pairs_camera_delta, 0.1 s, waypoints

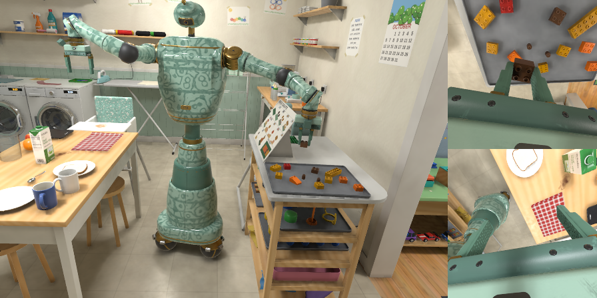R -714 -390 1383, -4 93 37, -99 -10 13, 110. L 364 -30 1254, -4 92 39, 96 15 -25, 30. Base. Camera 610, 5 -93 -37

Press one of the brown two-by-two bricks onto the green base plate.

R: position x=+0 y=-1 z=+1 rotation rx=+0.1 ry=+0.0 rz=+0.1 | L: position x=+40 y=-9 z=+29 rotation rx=-0.2 ry=+4.4 rz=+1.9 grip=-30 | base forward=+0 left=+0 turn_left=+0.0
